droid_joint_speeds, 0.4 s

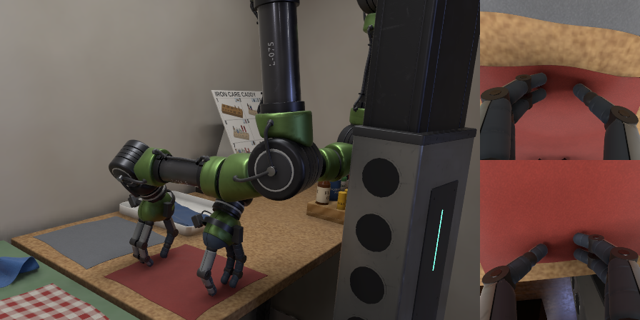R joints -77 -2 92 15 -55 155, 153 200 818, 1 -4 -100, 13 -99 4, 34, tips 0 -25 145, 12 26 147, -12 25 147. L joints 16 -17 105 39 -94 83, 348 226 817, 0 1 -100, 13 -99 -1, 35, tips 0 26 145, 12 -26 146, -12 -25 147. Torso joints 715. Base. Camera -419 752 1226, 69 -70 -19, -71 -71 6

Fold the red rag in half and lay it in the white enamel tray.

[0.00, 0.00, 0.00, 0.00, 0.00, 0.00, 0.82, 0.000, 0.019, -0.006, 0.000, -0.018, -0.005, 0.000, -0.014, -0.004, 0.00, 0.00, 0.01, 0.00, -0.01, 0.00, 0.83, 0.000, -0.025, -0.007, 0.000, 0.017, -0.005, 0.000, 0.018, -0.004, -0.001, 0.000, 0.000, 0.000]
